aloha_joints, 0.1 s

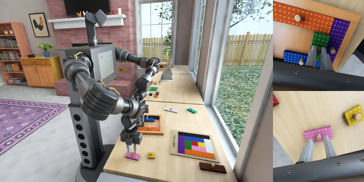R joints 81 46 -120 118 -60 -22 72, 382 -314 771, 0 0 -100, 100 -8 0, 28. L joints 79 -6 -114 99 -69 -15 112, 371 -13 778, 0 0 -100, -99 -14 0, 12. Torso joints 746. Base. Camera 580 -910 1382, -24 90 -37, 97 24 -4
[1.379, -0.098, -1.990, 1.735, -1.204, -0.258, 1.962, 0.11, 1.408, 0.805, -2.088, 2.053, -1.043, -0.382, 1.257, 0.25, 0.746, 0.000, 0.000, 0.000]

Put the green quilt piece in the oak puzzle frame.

[1.375, -0.096, -1.992, 1.732, -1.202, -0.261, 1.956, 0.00, 1.395, 0.800, -2.088, 2.041, -1.034, -0.388, 1.248, 0.25, 0.746, 0.000, 0.000, 0.000]
